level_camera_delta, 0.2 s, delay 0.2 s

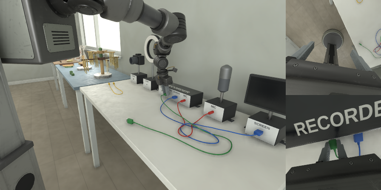R 146 348 988, 21 97 14, 54 0 -84, 21. L -407 -91 871, 0 100 0, 98 0 -21, 110. Base. Camera 392, 0 34 94, 100 1 0

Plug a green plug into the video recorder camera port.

R513501509500500500479 L500500500 B500500500
